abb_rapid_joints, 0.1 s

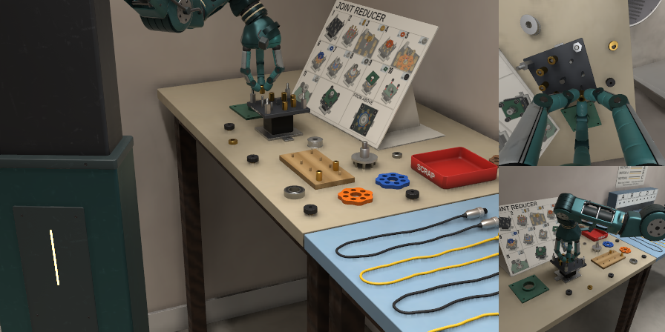R joints 23 43 56 -40 -96 -98, 534 -275 968, -1 0 -100, 35 94 0, 9, tips 0 -13 152, 11 6 153, -11 6 152. Torso joints 779. Base. Camera -1222 -441 1477, 92 11 -38, 10 -99 -3
MoveAbsJ [23.4,43.3,56.4,-40.4,-95.8,-98.5], vmax, fine, tool0;
g_MoveTo 9.2;
Set_thumb [0.0,-13.3,152.4];
Set_index [11.0,6.4,152.7];
Set_middle [-11.0,6.3,152.4];
Set_torso [779.0];
Set_base [0.0,0.0,0.0];

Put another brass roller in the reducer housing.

MoveAbsJ [23.4,43.3,55.1,-40.4,-94.8,-97.6], vmax, fine, tool0;
g_MoveTo 0.0;
Set_thumb [0.0,-10.3,151.0];
Set_index [6.4,3.6,150.3];
Set_middle [-7.3,3.8,150.4];
Set_base [0.3,0.0,0.0];
